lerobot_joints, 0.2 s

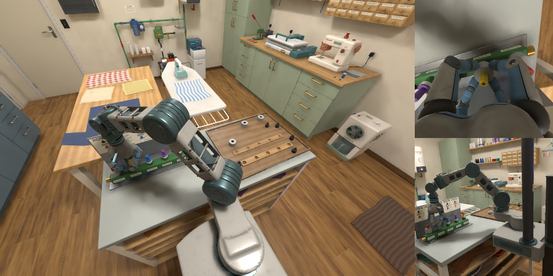R joints 5 -50 33 82 0 65 16, 540 302 94, 0 0 -100, 87 49 0, 35, tips 0 -27 157, 27 0 157, 0 27 157, -27 0 157. Torso joints 590. Base. Head -23 46. Camera 14 132 704, 64 -27 -72, -39 -92 0
{"j1.pos": 5.0, "j2.pos": -50.1, "j3.pos": 32.6, "j4.pos": 82.3, "j5.pos": -0.3, "j6.pos": 65.3, "j7.pos": 16.2, "grip.pos": 22, "thumb_x.pos": 0.0, "thumb_y.pos": -26.6, "thumb_z.pos": 156.7, "index_x.pos": 27.0, "index_y.pos": 0.0, "index_z.pos": 157.4, "middle_x.pos": 0.0, "middle_y.pos": 27.2, "middle_z.pos": 157.0, "ring_x.pos": -26.7, "ring_y.pos": 0.0, "ring_z.pos": 157.4, "t1.pos": 590.4, "forward.pos": 0.0, "left.pos": 0.0, "turn_left.pos": 0.0, "pan.pos": -22.9, "tilt.pos": 45.8}

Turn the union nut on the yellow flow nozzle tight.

{"j1.pos": 3.9, "j2.pos": -48.7, "j3.pos": 32.1, "j4.pos": 82.9, "j5.pos": -0.2, "j6.pos": 65.1, "j7.pos": 27.4, "grip.pos": 12, "thumb_x.pos": 0.0, "thumb_y.pos": -12.8, "thumb_z.pos": 150.8, "index_x.pos": 4.3, "index_y.pos": 0.0, "index_z.pos": 146.4, "middle_x.pos": 0.0, "middle_y.pos": 5.7, "middle_z.pos": 146.8, "ring_x.pos": -3.8, "ring_y.pos": 0.0, "ring_z.pos": 146.3, "t1.pos": 590.4, "forward.pos": 0.1, "left.pos": 0.0, "turn_left.pos": 0.0, "pan.pos": -22.9, "tilt.pos": 45.8}
